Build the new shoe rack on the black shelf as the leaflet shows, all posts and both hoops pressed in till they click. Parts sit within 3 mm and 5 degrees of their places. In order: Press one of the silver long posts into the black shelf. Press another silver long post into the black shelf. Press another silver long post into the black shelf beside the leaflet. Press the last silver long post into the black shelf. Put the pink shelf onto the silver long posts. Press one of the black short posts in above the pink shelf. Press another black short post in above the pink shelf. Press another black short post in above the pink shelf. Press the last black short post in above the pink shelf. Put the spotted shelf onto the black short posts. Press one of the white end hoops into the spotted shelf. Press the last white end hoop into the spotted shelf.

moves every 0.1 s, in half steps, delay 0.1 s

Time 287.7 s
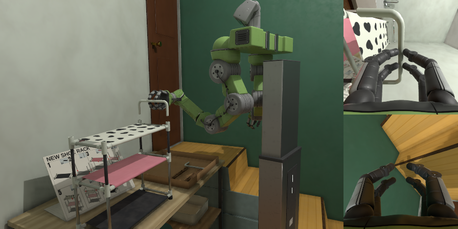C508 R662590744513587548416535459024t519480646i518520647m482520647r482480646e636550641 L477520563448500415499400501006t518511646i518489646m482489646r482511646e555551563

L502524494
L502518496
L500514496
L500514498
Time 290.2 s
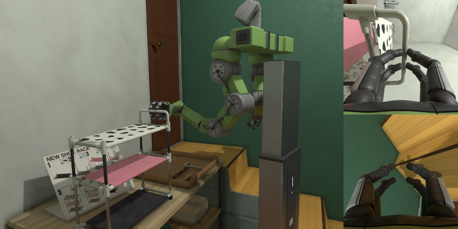C508 R663590744513587548416535459024t519480646i518520647m482520647r482480646e636550641 L477534563449497414501400503005t518518647i518497643m482497643r482518646e558555560

L500482496t500462477i500540466m500540466
L500486496i500541466m500542463r500453465
hold
hold
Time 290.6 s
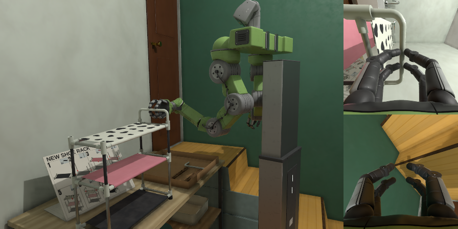C508 R662590744513587548416535459024t519480646i518520647m482520647r482480646e636550641 L477531563449499414500400502005t518513646i518493644m482493644r482514646e557554560

Lm500542465r500453466
hold
L502506498
L502512496t500472485i500534476m500535475r500462477
L500510496t500490496i500513494m500514494r500485495
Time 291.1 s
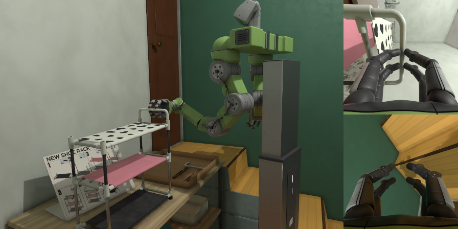C508 R662590744513587548416535459024t519480646i518520647m482520647r482480646e636550641 L477531563449499414500400501005t518513646i518493644m482493644r482514646e557554560

Lt500501500i500500501m500500501r500500501
Lt500501500i500499500m500499500r500501500
L500500494t500501499i500499499m500499499r500501499
Lt500501499i500499499m500499499r500501499
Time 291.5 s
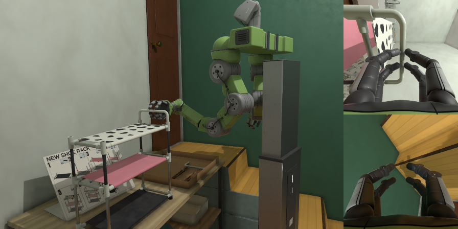C508 R663590744513587548416535459024t519480646i518520647m482520647r482480646e636550641 L477533563449499414500400501009t518516647i518491646m482491646r482516647e558554560

Lt500505500i500493500m500493500r500505500
Lt500507500i500489501m500489501r500507500
Lt500505500
Lt500501500i500494501r500501500
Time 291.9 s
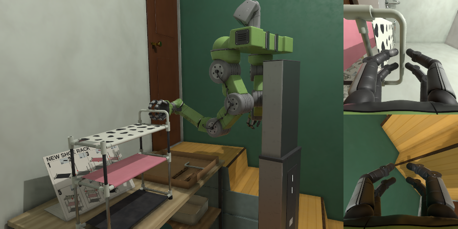C508 R662590744513587548416535459024t519480646i518520647m482520647r482480646e636550641 L477533563449499414500400501019t518520647i518485645m482486645r482520647e558554560

Li500498501
hold
hold
hold
L504500504
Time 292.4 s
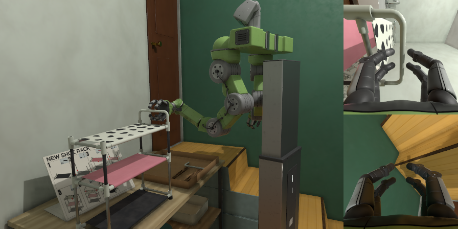C508 R662590744513587548416535459024t519480646i518520647m482520647r482480646e636550641 L477533563449499414500400501026t518521646i518479646m482479646r482521647e558554560

L508500512
L514502524
L517506534504502500500t500498500i500502500m500502500r500497500
L513514544510506498500t500496499i500505499m500505499r500494499
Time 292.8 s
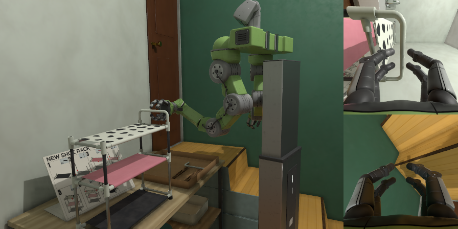C508 R662590744513587548416535459024t519480646i518520647m482520647r482480646e636550641 L479533567448499414500400501026t518521646i518479646m482479646r482521647e557555562

L503522548514512496500t500486495i500520492m500520493r500480492
L491536552522516496500t500499500i500501500m500500501r500499500
L483548554528520494500t500491497i500513495m500512496r500487495
L481558556530522493500t500506503i500491504m500491504r500510504
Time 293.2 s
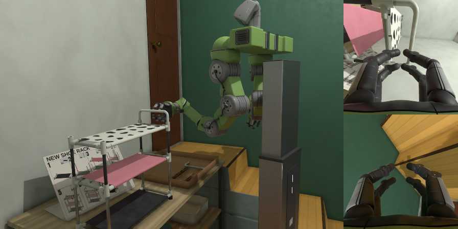C508 R662590744513587548416535459024t519480646i518520647m482520647r482480646e636550641 L479540578441511420497401489008t518513644i518490643m482489644r482510644e556555565

L483564558532522491500
L487566562534522489500
L493568566534520487500
L501570568532518485500
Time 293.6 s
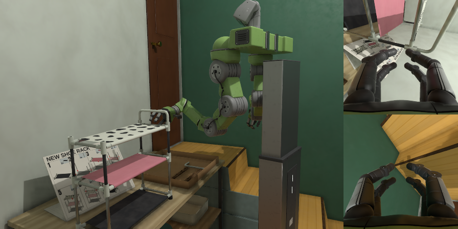C508 R662590744513587548416535459024t519480646i518520647m482520647r482480646e636550641 L475554592431532435487406468018t518517647i518483646m482483647r482517646e555556568

L509572570532518485500
L517574570532516483500
L523574570532514481500
L529574571532512479500
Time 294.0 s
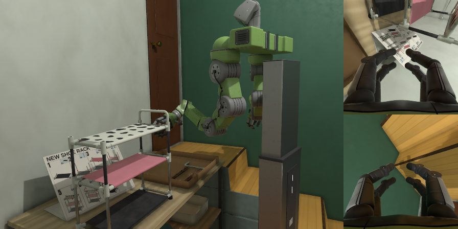C508 R662590744513587548416535459024t519480646i518520647m482520647r482480646e636550641 L478570608430553453472418451019t518518647i518483646m482482647r482518646e555556570

L535572571532510477500
L543570569530506475500
L549568565530504475500
L557566563528504472500
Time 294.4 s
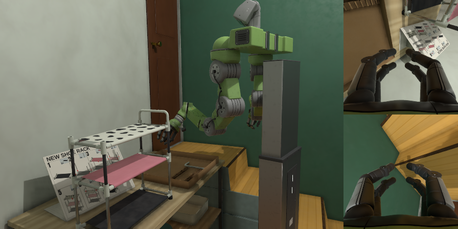C508 R663590744513587548416535459024t519480646i518520647m482520647r482480646e636550641 L486586624438572470457436437019t518518647i518483646m482482647r482518646e555556573

L561566561527504470500
L567562557525500470500
L571562553525498470500
L575558551523496468500
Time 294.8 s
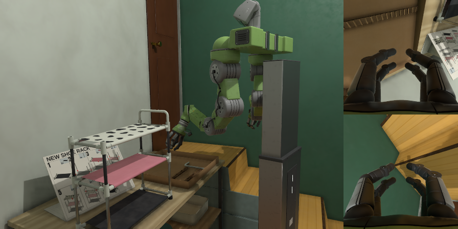C508 R663590744513587548416535459024t519480646i518520647m482520647r482480646e636550641 L500600637454587485446458427019t518518647i518483646m482482647r482518646e556556575

L579554547521494466500
L583552543517492464500
L585552537515492464500
L585552533513490466500
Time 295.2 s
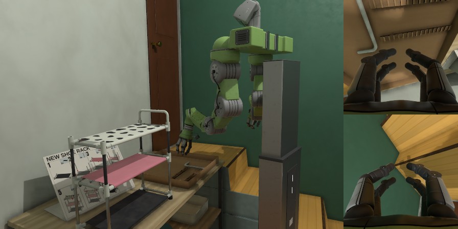C508 R663590744513587548416535459024t519480646i518520647m482520647r482480646e636550641 L518612648476597495442481420019t518518647i518483646m482482647r482518646e556555577

L582554525511488468500
L568550519506490472500
L548544511504494480500
L526534504502496488500
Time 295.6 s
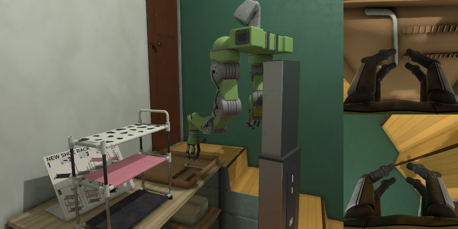C508 R663590744513587548416535459024t519480646i518520647m482520647r482480646e636550641 L534623653497600499446497416019t518518647i518483646m482482647r482518646e557556579

L510522500
L502510498
hold
hold
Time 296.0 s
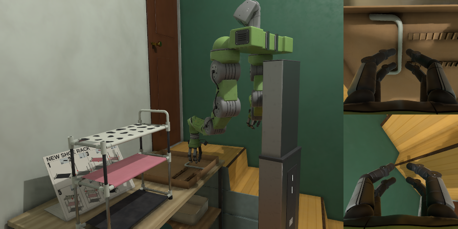C508 R662590744513587548416535459024t519480646i518520647m482520647r482480646e636550641 L536627654500600500447500415019t518518647i518483646m482482647r482518646e557556580

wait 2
L500510498
L500520498
L500530500
L500534502502502500500
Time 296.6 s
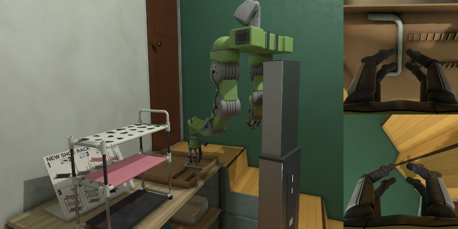C508 R663590744513587548416535459024t519480646i518520647m482520647r482480646e636550641 L536630654500600499447500415019t518518647i518483646m482482647r482518646e557557580

L500534500
L500526498
L500520496
L500516496
